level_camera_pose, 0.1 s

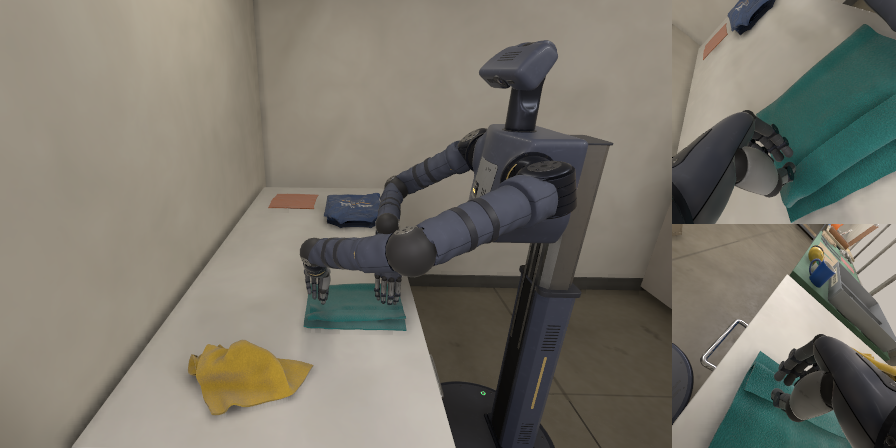R 168 623 947, 0 100 -5, -4 -5 -100, 10, tips 15 35 123, 21 59 125, 4 61 125, -13 62 122, -28 64 110. L -37 623 943, 0 100 -5, -4 -5 -100, 7, tips 15 -38 122, 21 -59 124, 4 -61 124, -13 -62 122, -27 -64 109. Base. Camera 1487, 0 38 93, 100 0 0
R542656487500600495496495400010t500500500i500500500m500500500r500500500l500500500 L491656486500600495496495400007t500500500i500500500m500500500r500500500l500500500 B500500500

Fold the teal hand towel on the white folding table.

R542656489500600498496498400014t499497502i500503501m500501501 L490656487500600499496499400002t501493497i500505499m500503499r500500499
